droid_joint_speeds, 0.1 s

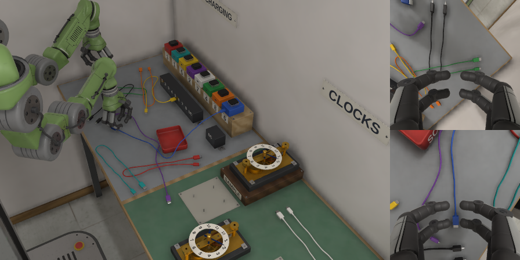R joints -49 18 41 32 133 116 -17, 441 163 842, 7 -14 -99, -89 -46 0, 16, tips 18 -16 130, 18 16 130, -18 16 131, -18 -16 131. L joints 32 1 57 57 116 152 34, 469 442 949, 0 0 -100, -64 77 0, 16, tips 18 16 131, 18 -16 131, -18 -16 130, -18 16 131. Torso joints 749. Base. Camera 80 -1079 1966, 36 64 -68, 87 -50 -1

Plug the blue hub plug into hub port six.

[-0.01, 0.07, -0.22, -0.01, 0.12, -0.23, 0.15, 0.87, 0.000, 0.000, 0.000, 0.000, 0.000, 0.000, 0.000, 0.000, 0.000, 0.000, 0.000, 0.000, 0.00, 0.00, 0.00, 0.00, 0.00, 0.00, 0.00, 0.88, 0.000, 0.000, 0.000, 0.000, 0.000, 0.000, 0.000, 0.000, 0.000, 0.000, 0.000, 0.000, 0.000, 0.000, 0.000, 0.00]
